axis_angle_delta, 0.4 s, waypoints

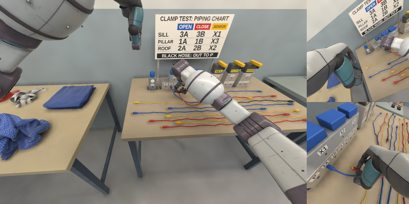R 899 -252 45, 23 29 -93, 10 -96 -27, 0, tips 25 42 133, 28 69 136, 9 56 79. L 655 22 429, 0 0 -100, -100 0 0, 13, tips 24 -34 133, 26 -81 135, 8 -55 93. Base. Head -4 40. Camera 227 -6 530, 76 -5 -64, -7 -100 0

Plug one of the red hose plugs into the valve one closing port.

right position: 3.6 -0.7 -1.7; rotation: 0.07 0.24 -0.97 6.6; gripper: 0.0; thumb: 0.1 0.8 -0.4; index: 0.1 -0.8 -0.5; middle: 0.0 0.0 0.1
left position: 0.0 0.0 0.0; gripper: 1.3; thumb: 0.0 0.1 0.0; index: 0.0 0.1 0.0; middle: 0.0 0.0 0.0
base: 0.0 0.0 0.0
